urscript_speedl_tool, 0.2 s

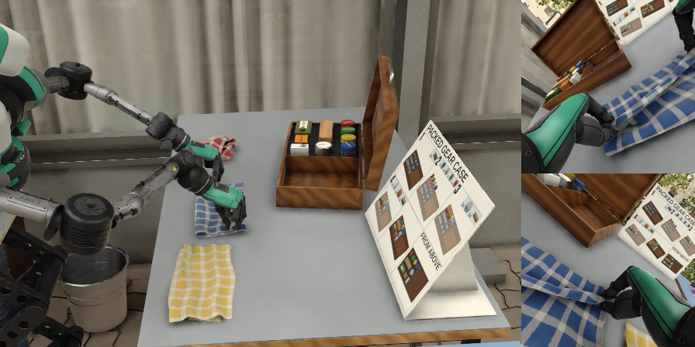R -97 859 1387, 7 100 5, 99 -7 7, 0, tips 14 37 126, 23 48 125, 7 48 126, -10 43 56, -22 42 51. L -162 862 1614, 18 98 -4, -98 17 -8, 0, tips 14 -39 125, 25 -48 125, 6 -49 125, -10 -43 56, -22 -42 51. Base. Camera 1702, -1 46 89, 100 3 0

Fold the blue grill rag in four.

speedl(in_tool([0.000, 0.000, 0.002, 0.00, 0.00, 0.00]), a=5) # right
rq_move(255) # right
set_thumb([0.000, 0.000, 0.000]) # right
set_index([0.000, 0.000, 0.000]) # right
set_middle([0.000, 0.000, 0.000]) # right
set_ring([0.000, 0.000, 0.000]) # right
set_little([0.000, 0.000, 0.000]) # right
speedl(in_tool([0.003, -0.005, 0.001, -0.11, -0.06, 0.00]), a=5) # left
rq_move(253) # left
set_thumb([0.000, 0.000, 0.000]) # left
set_index([0.000, 0.000, 0.000]) # left
set_middle([0.000, 0.000, 0.000]) # left
set_ring([0.000, 0.000, 0.000]) # left
set_little([0.000, 0.000, 0.000]) # left
set_base([0.000, 0.000, 0.00])
